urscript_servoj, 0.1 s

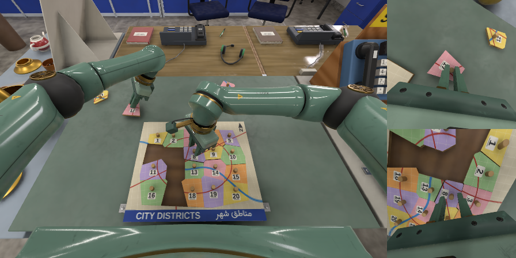R joints 81 20 -90 110 -134 98 -61, 381 -5 43, -9 14 -99, 86 50 0, 29. L joints 86 12 -93 48 115 -135 17, 585 248 39, -20 54 -82, 94 34 0, 11. Torso joints 277. Base. Head 0 57. Camera 162 0 499, 54 0 -84, 0 -100 0
servoj([1.4162, 0.3559, -1.5693, 1.9215, -2.3349, 1.7124, -1.0623]) # right
rq_move(188) # right
servoj([1.5024, 0.2139, -1.6223, 0.8387, 2.0034, -2.3584, 0.2923]) # left
rq_move(230) # left
set_torso([0.277])
set_base([0.000, 0.000, 0.0000])
set_head([-0.0015, 0.9950])

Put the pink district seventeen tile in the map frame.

servoj([1.4468, 0.3823, -1.5240, 1.9251, -2.2982, 1.7364, -1.0381]) # right
servoj([1.5472, 0.2391, -1.6332, 0.8927, 2.0919, -2.4290, 0.3567]) # left
rq_move(255) # left
